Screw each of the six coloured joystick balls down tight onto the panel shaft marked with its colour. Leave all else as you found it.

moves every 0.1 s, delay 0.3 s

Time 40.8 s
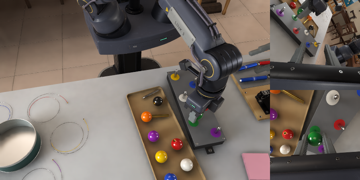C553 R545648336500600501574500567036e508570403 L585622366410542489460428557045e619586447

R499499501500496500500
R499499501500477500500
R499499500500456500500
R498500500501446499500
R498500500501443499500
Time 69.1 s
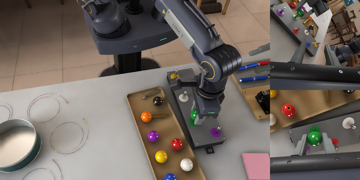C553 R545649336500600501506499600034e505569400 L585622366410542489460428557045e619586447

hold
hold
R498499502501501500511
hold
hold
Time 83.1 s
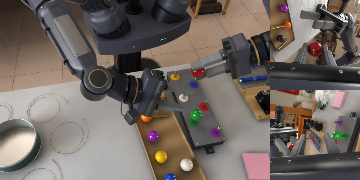C553 R532618330595531502471590467045e435567388 L536609345410544494456410494033e594578427

R513504500496499500500
R509502501
hold
hold
hold
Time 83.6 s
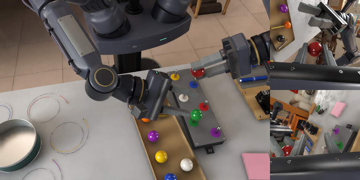C553 R535619328594533498471581450045e437568387 L536609345410544494456410494033e595578427

hold
hold
L501499501
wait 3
R498499501500500502500 L502502502501500497500
R496500500500500506500 L503505503502500494500
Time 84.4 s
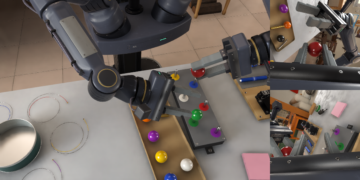C553 R536619328594533498471581450045e437568386 L536609345410544494456410494033e595578427

R493501499500500510500 L505509503502499489500
R491503498500500514500 L508514504503498485500
R489503497500500517500 L509516504504498483500
R488503497500500519500 L510517504505498482500
R486503497500500520500 L510516504504498481500
R486503497500500520500 L511516505504498481500
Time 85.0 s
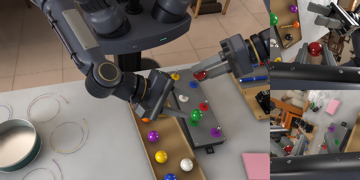C553 R533620327589545498460577450045e441564389 L538613346418556495444418490033e592575428

R486502497500500519500 L511516505504498481500
R486502497500500519500 L511516505504498481500
R486502497500500519500 L511516505503497481500
R486503497500500519500 L511515505503497481500
R486502497500500519500 L512515504503497481500
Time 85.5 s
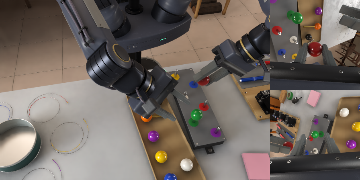C553 R527622325569572499437560450045e450558392 L544622348440580498421441482033e585569427

R485501496500500520500 L512515504503497480500
R485501497500500520500 L512515504503497481500
R485501497500500519500 L512514504502497481500
R485501497500500518500 L512514504502497482500
R486500497500500517500 L510515504501497483500
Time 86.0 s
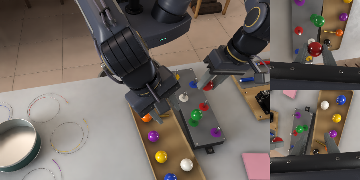C553 R519624323541591499420535451045e461557393 L550630349471596500407472475033e576565427

R490500498500500513500 L508518504501498486500
R493499500500500509500 L506520503501499491500
L503518502500499496500
R499499501 L501513502
L500506502
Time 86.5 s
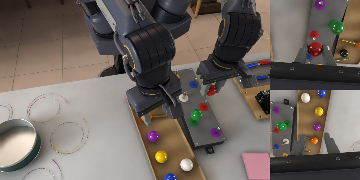C553 R512624321512599500414510451045e471559391 L555639351501600502405502470033e567563425

L500502501500500500500
hold
hold
L500501501
L500504500
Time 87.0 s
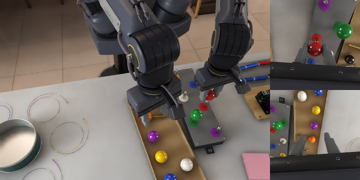C553 R511624321508600500413507451045e472560391 L556645351505600503405505469033e566565424

L499506500
L499505500500500499500
L500504501
L500503501500501500500
L500502501500508500500
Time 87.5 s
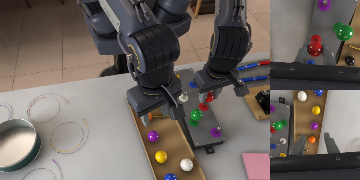C553 R511624321508600500413507451045e472560391 L556647351505600503405506469033e566565423

L500502501500516500500
L500502501500520500500
L500502501500521500500
L500502501500521500500
L500502501500521500500
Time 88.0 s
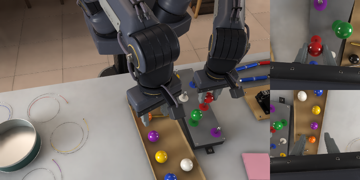C553 R511624321508600500413507451045e472560391 L556648351506600502402506483033e566566423

L500502501500521500500
L500502501500520500500
L500502501500521500500
L500502501500519500500
L500502501500513500500
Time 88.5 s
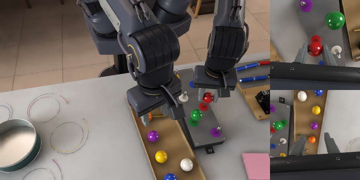C553 R511624321508600500413507451045e472560391 L556648350507600500402507520033e568566424

hold
hold
L500499501
L500496501
hold
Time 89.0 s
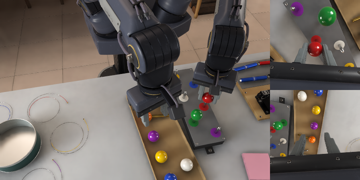C553 R511624321508600500413507451045e472560391 L556648350506600498409507540033e570566424

L500495501
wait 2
L500497502e504503499
L500498502500504500500e505503499
L500499502501520500500
L500499502503539500500
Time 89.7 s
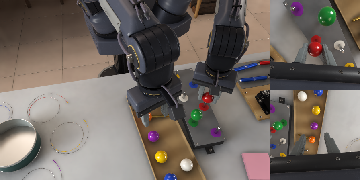C553 R511624321508600500413507451045e472560391 L556648350506600498409506540033e570565425

L500499502504549499500
L500499502504551499500
L500499502504551499500
L500499502504550500500
L500499502504551499500
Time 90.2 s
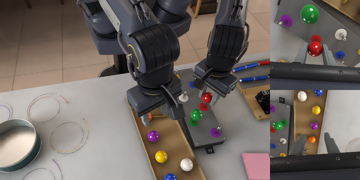C553 R511624321508600500413507451045e472560391 L556648350507600498444505583034e573567424

L500499502504552499500
L500500502504551499500
L500500502505551499500
L500500502505551499500
L500500502505551498500
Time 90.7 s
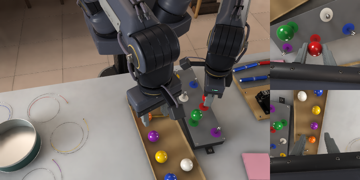C553 R511624321508600500413507451045e472560391 L556648350506600497531501595034e578570424

L501500502504551498500
L501500502504551498500e507511496
L500500502504551498500
L500500502503548498511
L500500502502530499500
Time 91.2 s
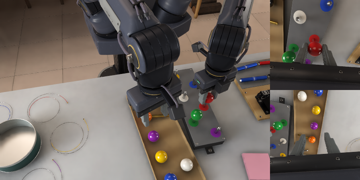C553 R511624321508600500413507451045e472560391 L556647350506600498594495533034e582573423

hold
hold
hold
L500499501500500500500
L500499501500497500500
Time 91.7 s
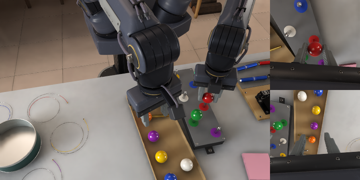C553 R511624321508600500413507451045e472560391 L556648351506600498598494479043e584576422

L500499501498477500500
L500499501497456500500
L500499501497445501500
L500499500496443501500
L500499501496442501500e494496500
L500499502496443501500
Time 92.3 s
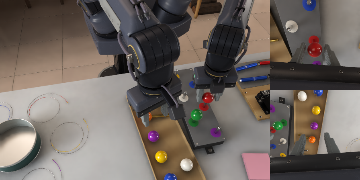C553 R511624321508600500413507451045e472560391 L556648351507600498600493501045e583575423

L500499501496443501500
L500499501496442501500
L500499501497441501500
L500499501497443501500
L500499501497444501500
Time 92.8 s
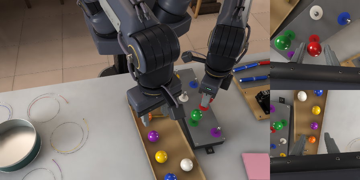C553 R511624321508600500413507451045e472560391 L556648351506600498551498586045e579571423

L500499501496443501500
L500499501496443501500
L500499501497443501500
L500500501497443501500e491498499
L500500501496443501500
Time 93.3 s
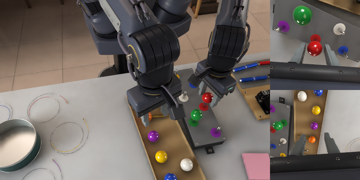C553 R511624321508600500413507451045e472560391 L556648351506600499443505582045e574567424

L500499501496442501500
L500499501497443501500
L500499501497443501500
L500499501496442501500
L500499501496442501500
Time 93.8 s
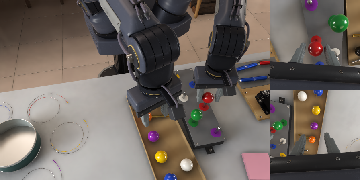C553 R511624321508600500413507451045e472560391 L556648351506600498400506492045e568564425

L500499502497443501500
L500499501497443501500
L500499501496443500500
L500500501496442500500e488499499
L500500501496443501500
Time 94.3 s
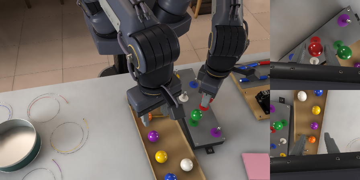C553 R511624321508600500413507451045e472560391 L556648351506600498447502415045e561562425

L501499501496442501500
L500499501496442501500
L500499501496442501500
L500499501497446501460
L500499501498464501460
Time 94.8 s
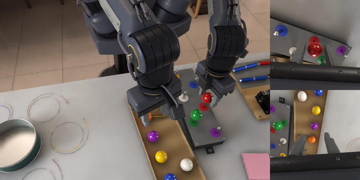C553 R511624321508600500413507451045e472560391 L556648351506600498554495416045e554561425

L500500502499484500460
hold
L501499501500500500466
hold
hold
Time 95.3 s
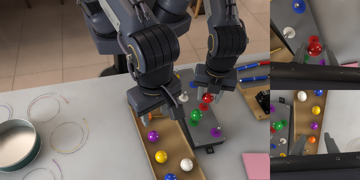C553 R511624321508600500413507451045e472560391 L556648351506600499597494476034e548561425

hold
hold
L500499501501523499500
L500499501502546499500
L500499501503557499500
L500499501504557499500
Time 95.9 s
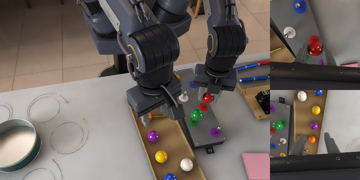C553 R511624321508600500413507451045e472560391 L556648351506600499596494473033e548562425

L500499502504556499500
L500499502504558500500
L500500502505559500500
L500500502505558499500
L500500502505558499500
